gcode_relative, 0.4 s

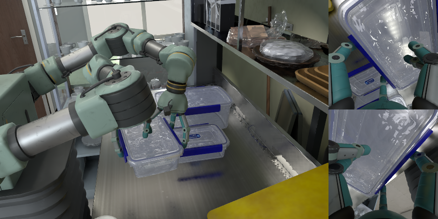R 380 71 188, 22 4 -97, -96 -14 -23, 124, tips 0 -70 147, 61 35 147, -61 35 146. L 503 63 190, -23 -3 -97, -96 -14 23, 124, tips 0 70 147, 61 -35 146, -61 -35 147. Base. Camera 408 -701 645, 11 90 -43, 99 -14 -5

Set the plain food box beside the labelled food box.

T1 G91 G1 X-0.1 Y-0.1 Z0.0 A0.0 B0.0 C0.0 S109.2
T2 G91 G1 X0.3 Y-0.4 Z-0.1 A0.0 B0.0 C0.0 S109.3
T2 M100 (middle) -0.6 0.9 0.2
M100 (base) 9.5 -60.8 -0.1
